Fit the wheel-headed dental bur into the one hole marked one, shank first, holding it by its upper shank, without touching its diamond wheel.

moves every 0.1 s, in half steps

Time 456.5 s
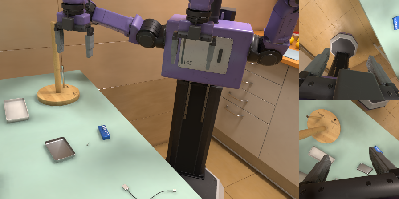C527 R442579475500600500597500477094e433557552 L535572450500600500403500523094e613513482

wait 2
R496508494500494504500
R488518486500486510500
R478534474502472518500
R470548462504460526500
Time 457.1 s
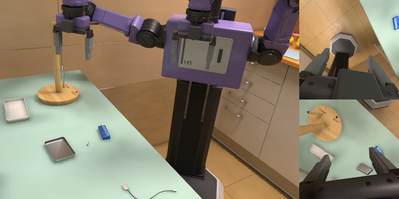C527 R441582473496600500598504483094e433557551 L535572450500600500403500523094e613513482

R462562450504446534500e504482480
R454570438504432542500e506478476
R448568426504418550500e508474474
R445560410504404558500e508478470
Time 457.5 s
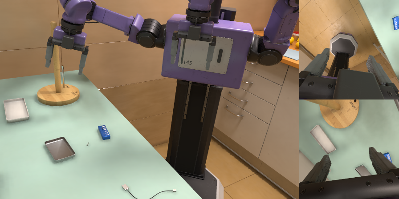C527 R434592464476597498596524516094e434553547 L535572450500600500403500523094e613513482

R447550394504392564500e508478470
R457542382506382568500e510476466
R475538374510372570500e512474464
R497538370514366572500e514474464
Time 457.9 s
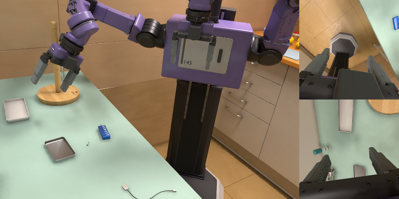C527 R426600447450584478556550566094e436549541 L535572450500600500403500523094e613513482

R523544372518362572500e514476464
R547550382522360572500e516478464
R571554394522360570500e516480464
R586556412522364566500e516482466
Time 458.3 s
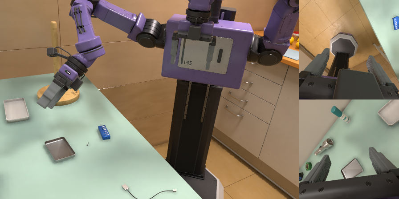C527 R431607428449568447476547585094e439545534 L535572450500600500403500523094e613513482

R600556429522370562500e516482468
R606556449520378556500e516484470
R604556469518388550500e514486474
R598554485514400544500e512488480
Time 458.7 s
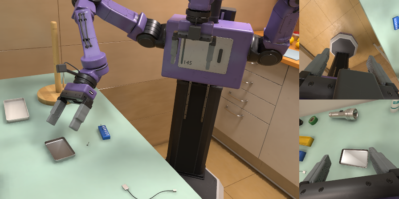C527 R446616418471562427416521551094e442542529 L535572450500600500403500523094e613513482

R586550498512414536500
R570542504510430528500
R552532508508448520500
R534520506506468512500
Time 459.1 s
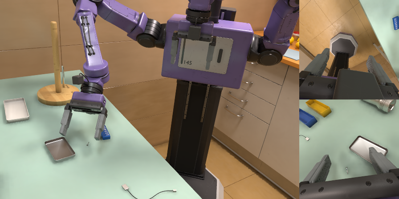C527 R458623418492563423401503513094e443541527 L535572450500600500403500523094e613513482

R518512504
hold
R504502502500498500500
hold
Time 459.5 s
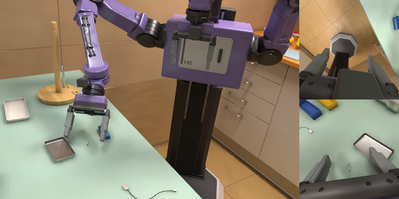C527 R460624418495564424400500506094e444540526 L535572450500600500403500523094e613513482

hold
R502502502500500500460
R506520508500504500460
R512540516500510500460
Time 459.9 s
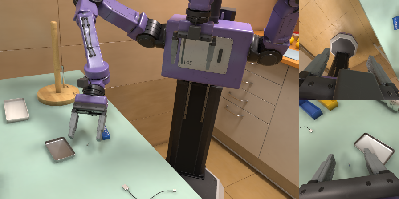C527 R461625419495564424400500506056e443541526 L535572450500600500403500523094e613513482

R510544516500510500467
R506538510
R502530506
R502530502
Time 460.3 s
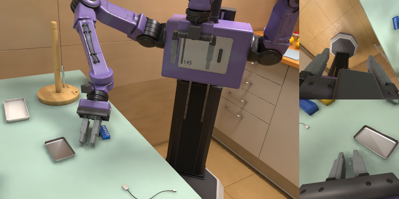C527 R462630421492563423401500510022e440546526 L535572450500600500403500523094e613513482

R502532502
hold
hold
hold
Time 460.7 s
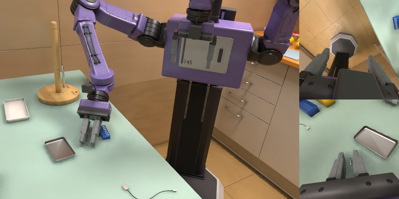C527 R462630421491562422401500510021e439548526 L536572451500600500403500523094e613513482

hold
R500530502
R500524502
R500510504
R500498504
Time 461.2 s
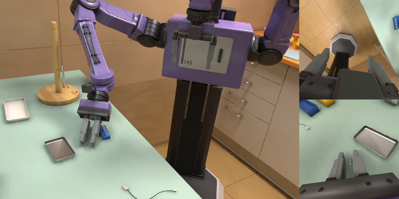C527 R462630421492562422401500510021e440548526 L536572450500600500403500523094e613513482

hold
R500502504
R500502504
hold
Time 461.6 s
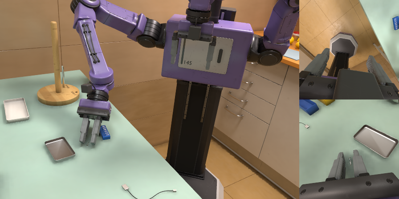C527 R462630421492564424401500510023e440546526 L535572450500600500403500523094e613513482

hold
hold
R500502500500500500477
hold
hold
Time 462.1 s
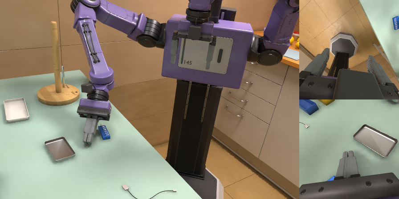C527 R462630421492564424401500510001e440546526 L535572450500600500403500523094e613513482

R500502500
hold
hold
hold
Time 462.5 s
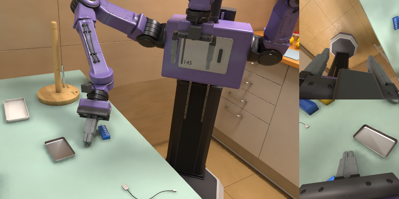C527 R462630421492564424401500510000e440546527 L535572450500600500403500523094e613513482

R500498500
R500494500
R500486500
R502478500502498500500
R502470500508486502500
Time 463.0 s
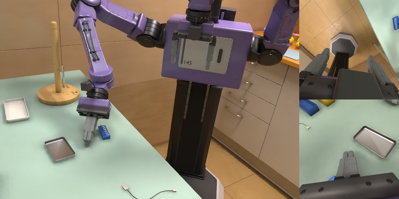C527 R462628421493564424400500510000e441545527 L535572450500600500403500523094e613513482

R502464502516474504500
R500468502520462506500
R498472504520458506500
R496482504518456504500
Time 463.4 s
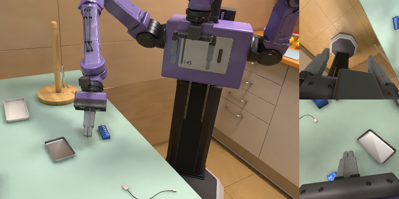C527 R462624422505572431401497490000e452530523 L535572450500600500403500523094e613513482

R496486504516454504500
R498492506514452502500
R498498508514452502500
R498500510512450500500
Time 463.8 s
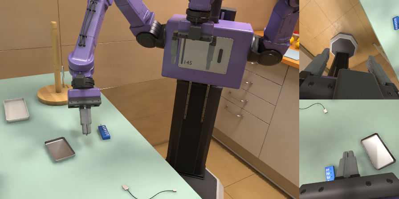C527 R461622423520577439406497465000e466522515 L535572450500600500403500523094e613513482

R498500510510450498500
R500500510508450498500
R498500510506450496500
R498502510504450494500
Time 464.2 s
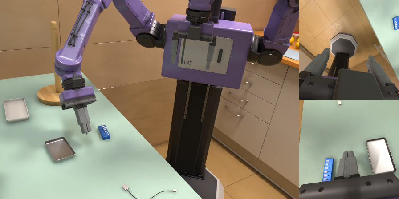C527 R461622424537579451420500441000e466524511 L535572450500600500403500523094e613513482

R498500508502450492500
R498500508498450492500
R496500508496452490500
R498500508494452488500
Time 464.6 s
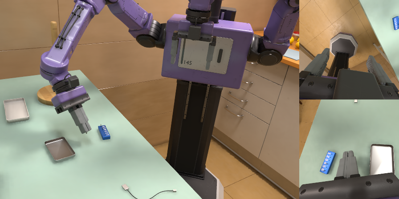C527 R461622425552577462439503421000e461531509 L535572450500600500403500523094e613513482

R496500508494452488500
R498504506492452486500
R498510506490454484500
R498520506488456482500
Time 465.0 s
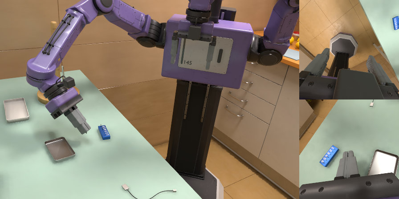C527 R461623426566571475461503408000e456540506 L535572450500600500403500523094e613513482

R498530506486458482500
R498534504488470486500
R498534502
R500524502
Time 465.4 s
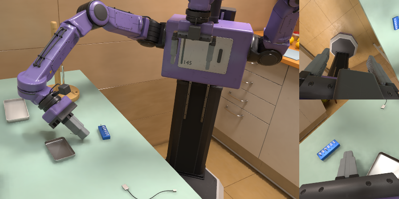C527 R460628427574564482477500403000e452551502 L535572450500600500403500523094e613513482

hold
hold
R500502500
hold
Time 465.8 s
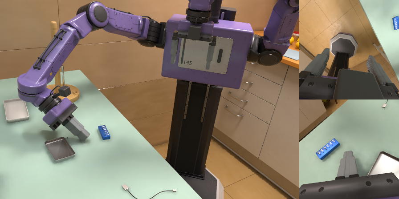C527 R460629427575564482477500403000e452553502 L535572450500600500403500523094e613513482

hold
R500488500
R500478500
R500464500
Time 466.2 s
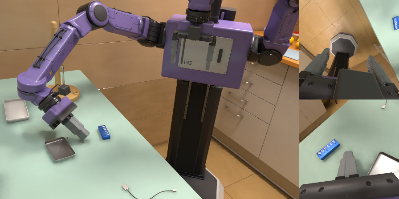C527 R460628427575564482477500403000e452552502 L535572450500600500403500523094e613513482

R500460500500500500540
R502464502500500500540
R502474500500500500540
R502486500500500500512
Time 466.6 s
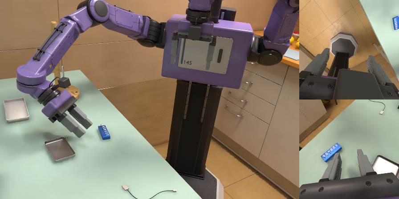C527 R460622427575564482477500403043e452549504 L535572450500600500403500523094e613513482

R500494500
hold
hold
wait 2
R480500506
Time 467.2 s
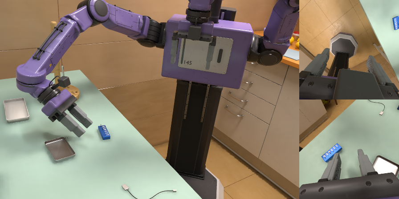C527 R460622427575564482477500403042e452549504 L535572450500600500403500523094e613513482

R460500514
R442500520
R438500520
R454500516
